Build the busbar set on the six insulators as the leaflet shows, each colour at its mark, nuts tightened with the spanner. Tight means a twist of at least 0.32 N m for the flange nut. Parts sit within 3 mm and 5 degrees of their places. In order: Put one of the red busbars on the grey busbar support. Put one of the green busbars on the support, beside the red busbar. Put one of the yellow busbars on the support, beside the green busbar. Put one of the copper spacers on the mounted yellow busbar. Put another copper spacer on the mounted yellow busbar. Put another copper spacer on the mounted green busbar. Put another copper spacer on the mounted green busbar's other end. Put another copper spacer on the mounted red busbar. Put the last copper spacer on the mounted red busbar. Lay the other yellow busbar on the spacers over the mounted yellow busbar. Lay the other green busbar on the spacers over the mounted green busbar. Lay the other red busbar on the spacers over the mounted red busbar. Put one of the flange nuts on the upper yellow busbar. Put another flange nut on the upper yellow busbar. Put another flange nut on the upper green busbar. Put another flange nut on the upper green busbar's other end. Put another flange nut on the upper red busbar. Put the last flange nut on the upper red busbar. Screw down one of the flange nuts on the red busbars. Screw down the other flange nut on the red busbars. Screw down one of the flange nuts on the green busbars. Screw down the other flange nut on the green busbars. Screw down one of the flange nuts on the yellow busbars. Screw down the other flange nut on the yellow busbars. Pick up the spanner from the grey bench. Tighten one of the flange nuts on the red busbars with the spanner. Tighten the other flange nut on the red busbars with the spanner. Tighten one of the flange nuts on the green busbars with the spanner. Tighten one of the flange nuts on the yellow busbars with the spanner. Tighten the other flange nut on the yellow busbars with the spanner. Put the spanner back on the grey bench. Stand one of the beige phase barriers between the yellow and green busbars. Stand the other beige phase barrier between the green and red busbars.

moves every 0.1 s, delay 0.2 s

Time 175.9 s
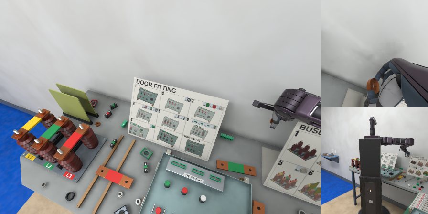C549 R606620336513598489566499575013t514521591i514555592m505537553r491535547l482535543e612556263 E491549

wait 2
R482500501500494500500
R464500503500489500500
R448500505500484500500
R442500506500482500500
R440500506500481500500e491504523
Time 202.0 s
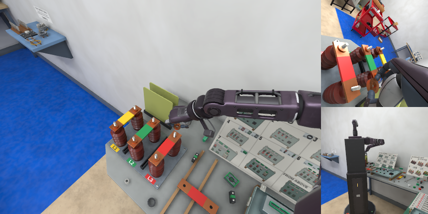C549 R514627335503598521401500515013t514521591i514555592m505538553r492535547l482535543e592561296 E491549

R498515499
R499508499
hold
hold
hold
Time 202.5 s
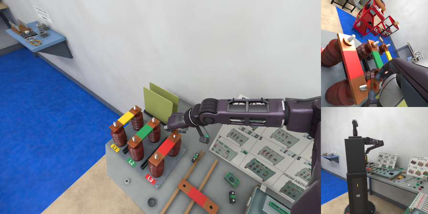C549 R514634335503598521401500515013t513521591i514556592m505538553r491536547l482535542e590565297 E491549

R499501500
R499504500
R499509499
R499513499e497503502
R499515499
R499514499
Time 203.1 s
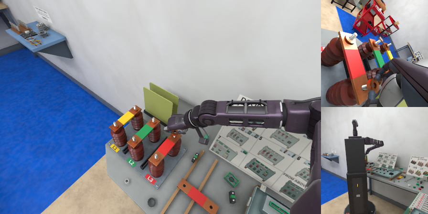C549 R514637335503598521401500515013t513521591i514556592m505538553r491536547l482535542e589566298 E491549

R499510499
hold
hold
Rt501505498i501494498
Rt500502499i500498499
